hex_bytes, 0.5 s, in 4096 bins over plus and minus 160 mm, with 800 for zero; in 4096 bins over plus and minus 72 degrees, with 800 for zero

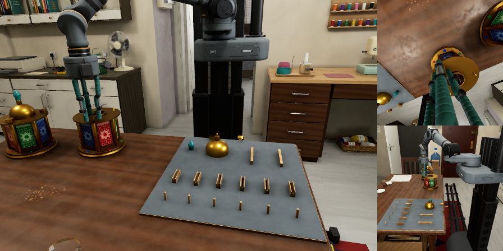R -341 274 805, 0 100 0, -100 0 -5, 33. Base. Camera 430, -1 37 93, 100 4 0

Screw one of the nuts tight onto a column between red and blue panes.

7FD7FB8037FF7F017BBE3800800800
